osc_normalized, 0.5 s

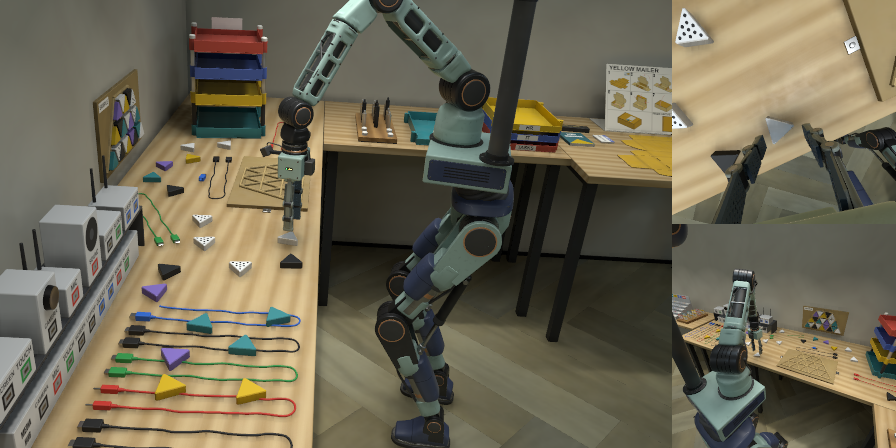R 414 302 67, -1 -1 -100, 2 -100 1, 64. Base. Camera 19 1796 788, 17 -89 -43, -97 -21 7

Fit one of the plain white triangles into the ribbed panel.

[0.005, 0.004, -0.089, 0.004, 0.015, -0.001, 0.08, 0.000, 0.000, 0.000]
